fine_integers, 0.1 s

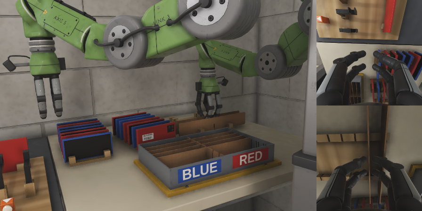R 461 -252 60, 0 0 -100, -98 20 0, 10, tips 19 -13 146, 18 13 146, -18 13 146, -18 -13 146. L 470 332 175, 0 0 -100, 98 -21 0, 16, tips 18 16 147, 18 -16 146, -18 -16 146, -18 16 146. Base. Camera -255 531 317, 78 -59 -20, -61 -79 -4
46095,-25196,6037,19887,-24302,47,993,1854,-1294,14645,1842,1298,14633,-1842,1279,14641,-1842,-1317,14617,47000,33185,17512,-24450,-19720,36,1580,1845,1622,14656,1842,-1557,14624,-1842,-1561,14625,-1842,1559,14624,0,0,0

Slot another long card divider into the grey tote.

46101,-25202,6042,19888,-24301,48,111,1854,-795,14645,1842,898,14633,-1842,779,14641,-1842,-917,14617,47020,33186,17502,-24445,-19716,41,1635,1845,1547,14590,1842,-1544,14656,-1842,-1545,14657,-1842,1543,14656,11,3,-1
